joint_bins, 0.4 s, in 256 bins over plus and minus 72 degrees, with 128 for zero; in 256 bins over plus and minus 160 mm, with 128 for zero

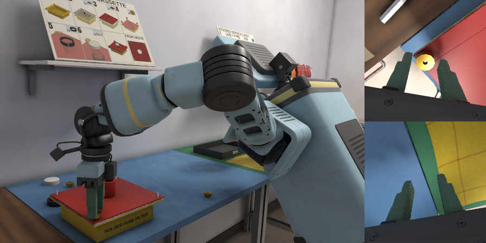R joints 132 51 -87 130 -80 94 -96, 397 -199 91, 0 -1 -100, -9 -100 1, 35. L joints 60 127 -49 104 119 -67 25, 292 634 97, 0 0 -100, 64 -77 0, 39. Torso joints 304. Base. Camera -293 997 410, 66 -74 -15, -74 -67 4

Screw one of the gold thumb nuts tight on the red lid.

128 128 128 128 128 128 128 82 128 128 128 128 128 128 128 70 128 128 128 128
